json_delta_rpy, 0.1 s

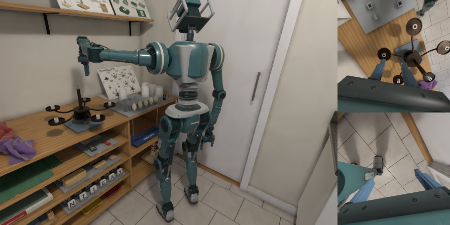R 83 -329 482, 0 0 -100, 0 -100 0, 110. L 460 540 1127, 1 -1 -100, -97 26 -1, 44. Base. Camera -926 693 1421, 78 -47 -41, -50 -87 5

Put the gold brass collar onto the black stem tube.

{"base": {"forward": 13.8, "left": -7.8, "turn_left": -3.2}}
